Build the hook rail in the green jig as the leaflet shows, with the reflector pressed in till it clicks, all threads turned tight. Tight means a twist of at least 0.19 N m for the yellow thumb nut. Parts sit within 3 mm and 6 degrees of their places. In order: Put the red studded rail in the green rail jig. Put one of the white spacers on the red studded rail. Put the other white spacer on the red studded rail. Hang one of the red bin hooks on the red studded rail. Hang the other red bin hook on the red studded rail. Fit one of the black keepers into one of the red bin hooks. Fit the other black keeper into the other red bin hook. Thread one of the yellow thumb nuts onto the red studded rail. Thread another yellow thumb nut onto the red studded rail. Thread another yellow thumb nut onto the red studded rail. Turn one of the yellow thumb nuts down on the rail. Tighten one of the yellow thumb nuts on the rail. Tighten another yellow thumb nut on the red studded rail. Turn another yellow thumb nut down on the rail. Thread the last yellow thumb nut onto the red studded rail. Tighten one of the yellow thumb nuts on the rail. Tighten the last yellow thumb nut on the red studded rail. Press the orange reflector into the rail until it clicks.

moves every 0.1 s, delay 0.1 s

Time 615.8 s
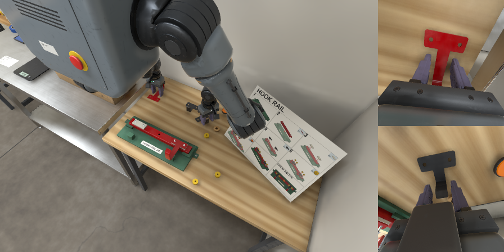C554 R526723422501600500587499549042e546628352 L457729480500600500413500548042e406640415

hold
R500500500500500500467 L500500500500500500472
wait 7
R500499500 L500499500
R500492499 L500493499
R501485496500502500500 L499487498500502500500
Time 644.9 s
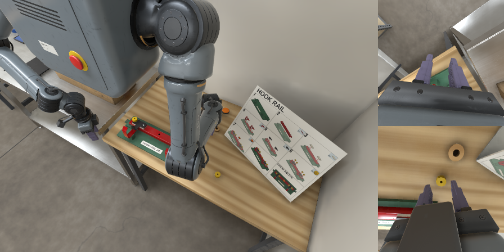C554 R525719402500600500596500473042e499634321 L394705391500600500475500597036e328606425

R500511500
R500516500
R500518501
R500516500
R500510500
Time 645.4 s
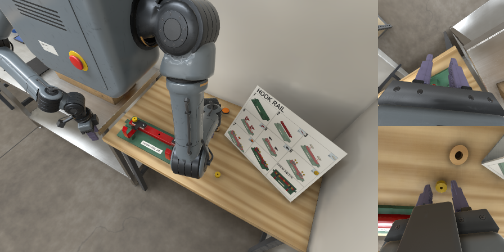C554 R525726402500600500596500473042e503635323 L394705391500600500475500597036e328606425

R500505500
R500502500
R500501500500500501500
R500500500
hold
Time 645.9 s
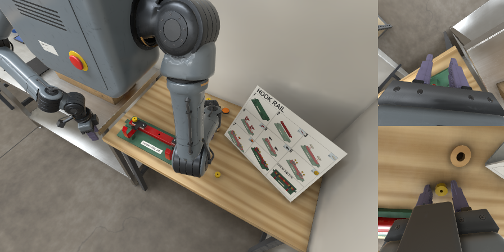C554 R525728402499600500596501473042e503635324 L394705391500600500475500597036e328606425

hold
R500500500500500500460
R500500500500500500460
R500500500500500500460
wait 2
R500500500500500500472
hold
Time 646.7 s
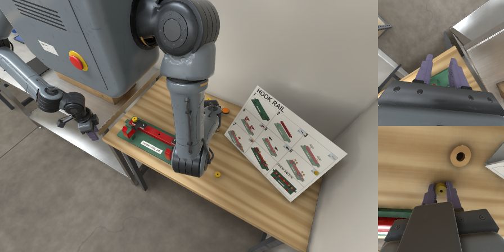C554 R525728402499600500596501473024e503635324 L394705391500600500475500597036e328606425

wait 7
R499496500
R498488500
R488483502500496500500
R472483504500491500500
R458486505500487500500
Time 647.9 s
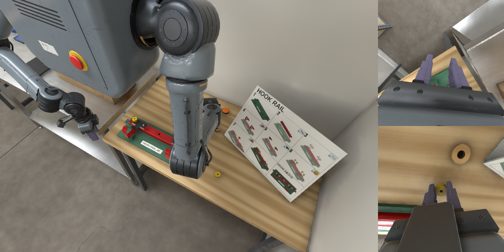C554 R522724403499600500597501475024e502635322 L394705391500600500475500597036e328606425

R451488506500485500500
R448489507500484500500
R447489507500483500500
R447490507500483501500
R447490506500484501500
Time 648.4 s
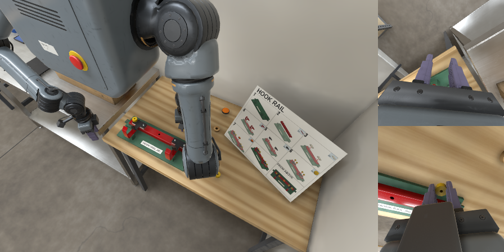C554 R493716407500600500600500507024e512635324 L394705391500600500475500597036e328606425

R447490507500484500500
R447490507500483500500
R447490507500483501500
R447491506499484501500
R450493506499485500500
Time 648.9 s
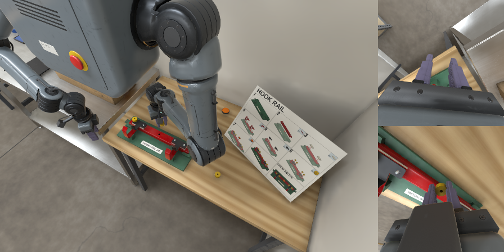C554 R466711410500600500593500536024e514638336 L394705391500600500475500597036e328606425

R454496506500486500500
R465499504500489501500
R480503502500493501500 L500500500
R492504501
R498502501
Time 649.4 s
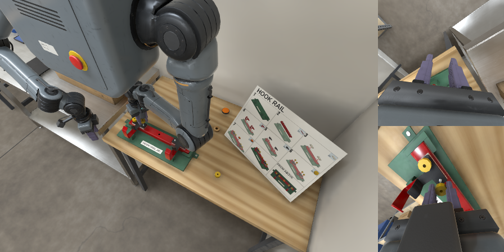C554 R445710413500600500583500556024e506640349 L394705391500600500475500597036e328606425

R499500500500500500500
hold
hold
R501504500
R501507500
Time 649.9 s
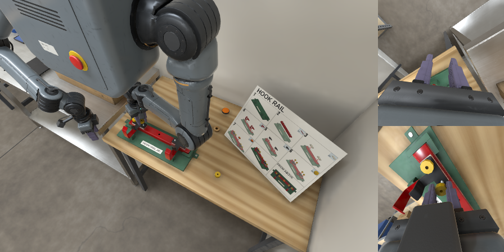C554 R444710413500600500583500556024e506640349 L394705391500600500475500597036e328606425

R501508500
R501507500
R500506500
R500505500
R500504500
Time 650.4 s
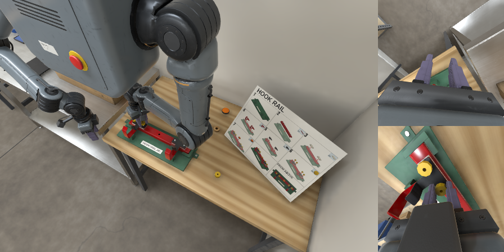C554 R445714413500600500583500556024e506640350 L394705391500600500475500597036e328606425

R500504499500502500500
R500502500500515500500
R500501500500529500500
R500501500500538500500
R500501500500543500500
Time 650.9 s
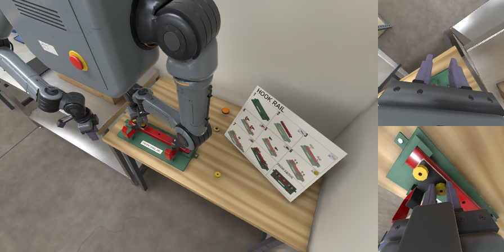C554 R445715413500600500593500536024e506640350 L394705391500600500475500597036e328606425

R500501500500545500500
R500501500500546500500
R500501500500546500500
R500501500500545500500
R500501500500541500500
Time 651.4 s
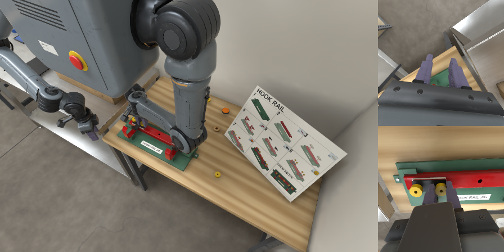C554 R445715413500600500589500454024e501640347 L394705391500600500475500597036e328606425

R500501500500534500500
R500501500500520500500
hold
hold
R500501500500501500511
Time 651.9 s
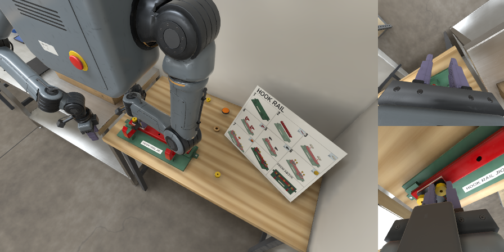C554 R445715413500600500557500418024e497640346 L394705391500600500475500597036e328606425

hold
R500501500500500500500
hold
hold
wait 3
R500499499 L501499501
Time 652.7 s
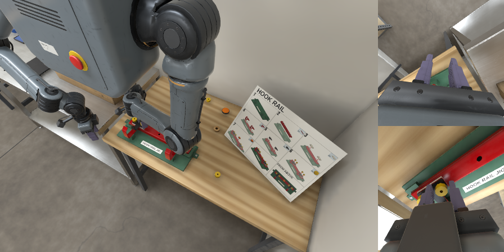C554 R445716413500600500556500417035e497640346 L394705391500600500475500597036e328606425

R501491500 L505493506500498500500
R505483503500499500500 L510488514500496500500
R519483513500497500500 L519490527500493500500
R533488521500495500500 L528495536500490500500
R542493525500494500500 L535498538500489500500
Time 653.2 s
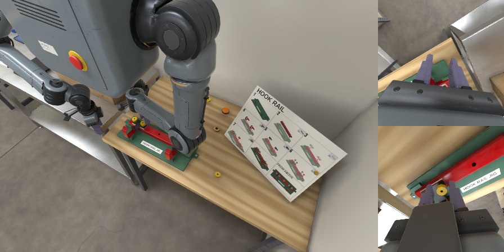C554 R450709417500600500559500419035e501640347 L401701400500600500467500595036e328605427

R543497526500494500500 L537499534500489500500e507513478
R544499526500494500500 L540499527500488500500e516523464
R545499527500493500500 L545500519499487500500e527532463
R546500527500493500500 L551501509499488500500e537536481
R546500529500494499500 L552501504500489500500e542536499
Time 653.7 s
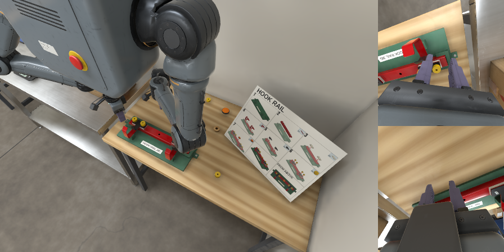C554 R475708431499600499569500427035e502640346 L424701414500600500446500584036e336615415

R545500529501494499500 L547505500501490500500e540530504
R545500528501493500500 L538510498500492500500
R545500526500493500500 L524511495500495500500
R546500528500494500500 L512510499
R544500529500494500500 L503506502500499500500
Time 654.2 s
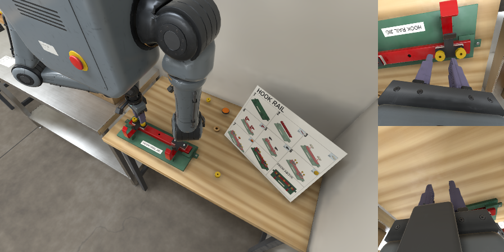C554 R501708446500600500577500437035e500640356 L444705413500600500435500576036e355630415

R544501527500493499500 L500502499
R545504526501493499500
R542508526501494500500
R534515522500495500500
R526521516500496500500
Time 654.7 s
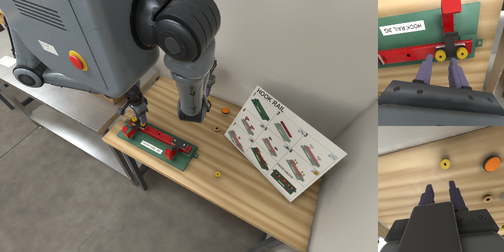C554 R525711461500600500585500447035e506637373 L445706414500600500434500575036e357630414

R515520509
R506514503
R501507500
hold
hold
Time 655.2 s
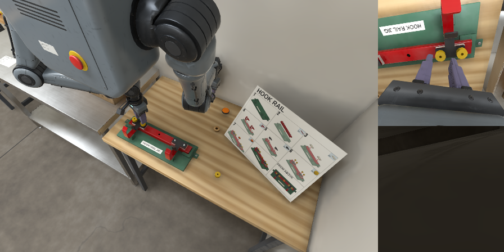C554 R531719464499600500586500449035e510634381 L445706414500600500434500575036e357630414

hold
R500507500 L500507500
R500514499 L501515500
R500517499500500499500 L501518500
R501518500 L501517500
R500514501 L500513500
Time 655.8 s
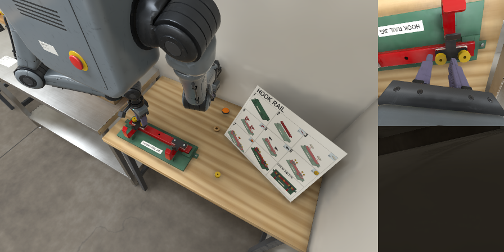C554 R531724464500600500586500449035e510634383 L445711414500600500434500575036e358631413

R500508500 L500508500
R500503500
L500501500
R500500500
hold
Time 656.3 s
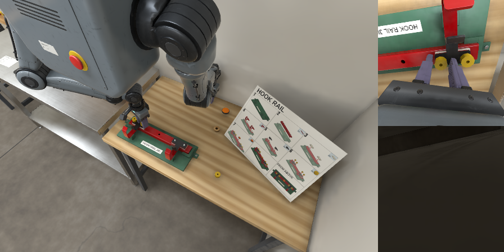C554 R531728464500600500586500449035e511633385 L445715414500600500434500575036e359632412

R500500500500500500465 L500500500500500500464
R500500500
hold
hold
hold
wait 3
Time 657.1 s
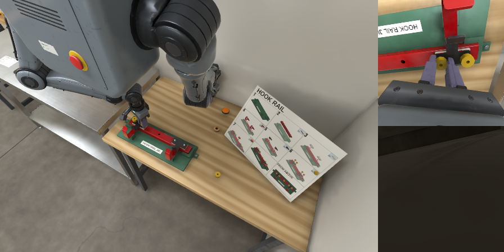C554 R531728464500600500586500449024e511633385 L445715414500600500434500575023e359632412

L500500500500503500500
L500500500500517500500
L500500500500532500500
L500500500500543500500
R500499500 L500500500500550500500
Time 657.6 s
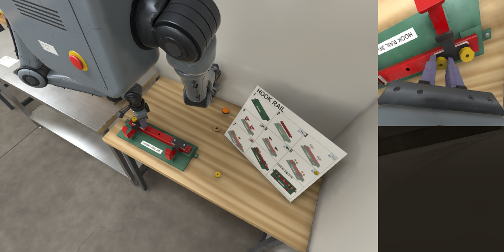C554 R531728464501600500586500449024e511633385 L445715414500600500464500593023e359632415

R500493499 L500500500500552500500
R499486496500499500500 L500500500500552500500
R494484483500495500500 L500500500500552500500
R487485469500490500500 L500500500500552500500
R482488458500487501500 L500500500500552500500
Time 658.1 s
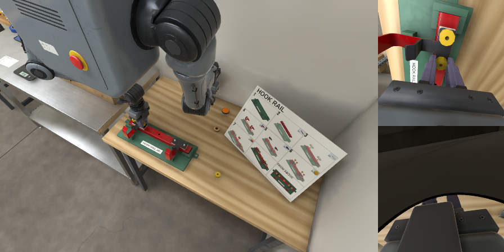C554 R529722459501600500589500454024e509635378 L445715414500600500559500581023e361632426

R481490454500486501500 L500500500500552500500e515500528
R480491452499486500500 L500500500500552500500
R479491452499485500500 L500500500500552500500
R480491452500485500500 L500500500500552500500
R480492451500485500500 L500500500500551500500
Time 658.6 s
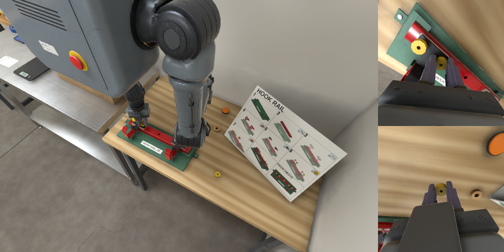C554 R518716434501600500598500479024e504640350 L445715414500600500600500493023e370631441

R479492452499485501500 L500500500500551500500
R479492453499485501500 L500500500500552500500
R480492452500485500500 L500500500500552500500
R481492452500486500500 L500500500500551500500
R480492453500486500500 L500500500500552500500
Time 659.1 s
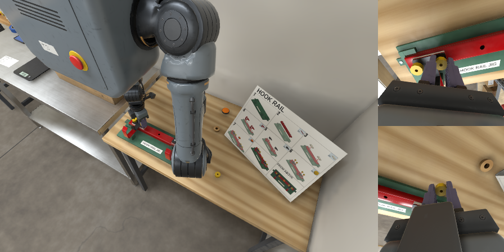C554 R507711407500600500600499508024e502635322 L445715413500600500548500412023e382627458

R480493454500486501500e523479463 L500500500500552500500
R483496458499487501500e527479470 L500500500500552500500
R486499465499489500500e528482479 L500500500500552500500e525488516
R489503477500493500500e522488489 L500500500500551500500
R495505488500496500500e514494496 L500500501500552500500
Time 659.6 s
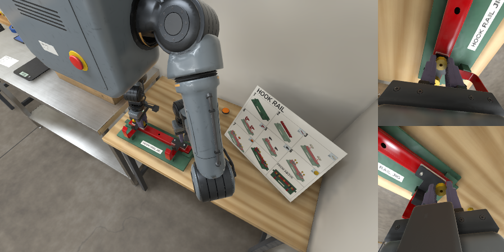C554 R497709385500600500595500531024e516623303 L445715413500600500451500413023e397620469

R498504496e504498500 L500500501500552500500
Re501500500 L500500501500551500500
L500500501500546500500
L500500501500538500500
L500500501500522500500
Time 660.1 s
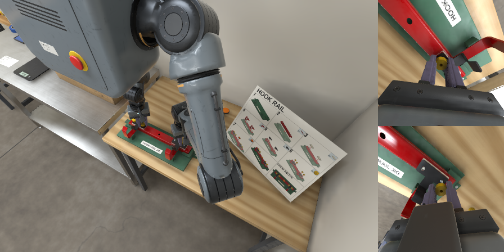C554 R496710383500600500594500533024e520622302 L445715413500600500401500488023e413612476

L500500501500507500500
hold
hold
R500503501 L500500501500500500511
R500507501 L500500501500497500500
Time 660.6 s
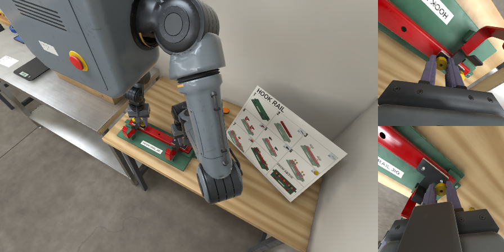C554 R496710383500600500594500533024e520622302 L445715413500600500400500502023e417610476

R500508501 L500500500500482500500
R500507501 L500500500500466500500
R500506500 L500500499500456500500
R500505499 L501500499500450500500
R500504500 L501500500500448500500e467518487
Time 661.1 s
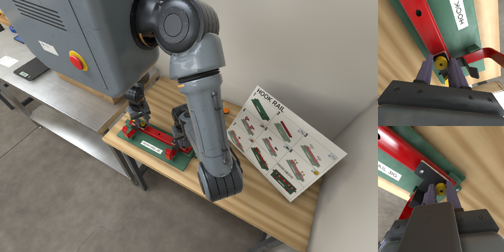C554 R496714383500600500594500533024e520623304 L445715413500600500413500450034e410614475

R500503500500503500500 L500500500501448500500
R500502500500516500500 L499500500501448500500
R500501500500531500500 L500500500500448500500
R500501500500542500500 L500500500500448500500
R500501500500548501500 L500500500500448500500
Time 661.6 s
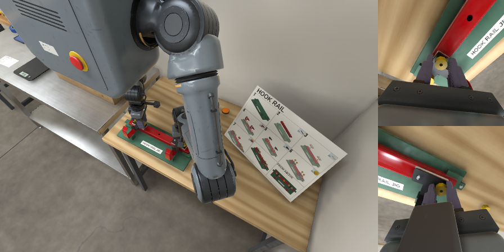C554 R496715383500600500600500501024e516623303 L445715414500600500497500400034e393623467

R500501500500550500500 L500500500501449500500
R500501500500550500500 L500500500501449500500
R500501500500550500500 L501500499500448499500e474509473
R499501500500550500500 L500500500500448500500
R499501500500550500500 L500500500500448500500
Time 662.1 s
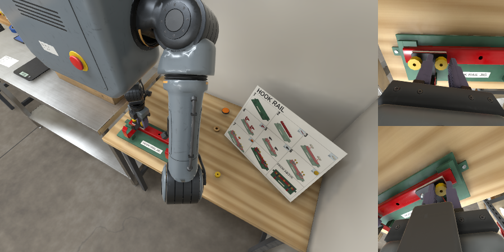C554 R496715383500600500558500419024e497623301 L445715414500600499583500444034e379629454

R499501500500550500500e459498509 L501500500501449500500
R499501500500551500500 L500500500501449500500
R499501500500550500500 L501500500501448500500
R499501500500545500500 L499500500501449500500
R499501500500537500500e466495517 L500499499500449499500
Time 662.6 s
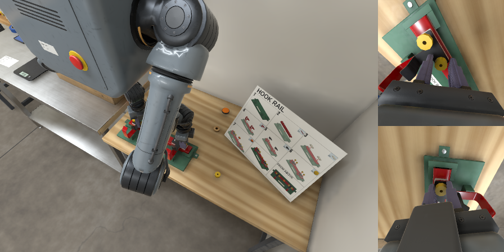C554 R496715383500600500467500406024e474622308 L445716414499600500591501540034e368632437

R499501500500521500500 L500499500500449499500
R499501500500507500500 L501500500500449500500
L501500500501449500500
L500499500501449500500
L500499500500449500500
